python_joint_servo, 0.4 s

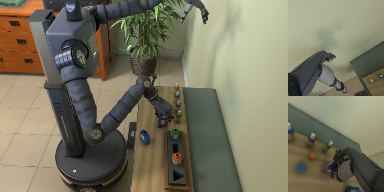R joints 23 41 -32 124 18 -98 60, 488 -248 85, 0 0 -100, 94 -35 0, 36, tips 15 21 125, 24 71 125, 6 72 125, -10 40 66, -21 39 60. L joints 98 15 -54 75 55 -106 46, 625 76 450, 0 0 -100, -100 0 0, 96, tips 15 12 123, 21 -106 124, 4 -106 125, -13 -107 122, -28 -104 102. Torso joints 693. Base. Camera 399 -1105 985, -1 75 -66, 100 3 2
right.servo_j([0.410, 0.723, -0.553, 2.171, 0.311, -1.711, 1.050])
right.gripper.move(0.036)
right.move_thumb(0.015, 0.021, 0.125)
right.move_index(0.024, 0.071, 0.125)
right.move_middle(0.006, 0.072, 0.125)
right.move_ring(-0.010, 0.040, 0.066)
right.move_little(-0.021, 0.039, 0.060)
left.servo_j([1.717, 0.261, -0.942, 1.301, 0.952, -1.853, 0.794])
left.gripper.move(0.096)
left.move_thumb(0.015, 0.012, 0.123)
left.move_index(0.021, -0.106, 0.124)
left.move_middle(0.004, -0.106, 0.125)
left.move_ring(-0.013, -0.107, 0.122)
left.move_little(-0.028, -0.104, 0.102)
torso.move(0.693)
base.move(0.000, 0.000, 0.000)

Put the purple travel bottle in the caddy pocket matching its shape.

right.servo_j([0.400, 0.724, -0.555, 2.165, 0.304, -1.696, 1.052])
right.gripper.move(0.012)
right.move_thumb(0.018, 0.055, 0.113)
right.move_index(0.022, 0.054, 0.121)
right.move_middle(0.005, 0.056, 0.119)
right.move_ring(-0.010, 0.040, 0.063)
right.move_little(-0.021, 0.039, 0.057)
left.servo_j([1.717, 0.259, -0.943, 1.298, 0.952, -1.852, 0.793])
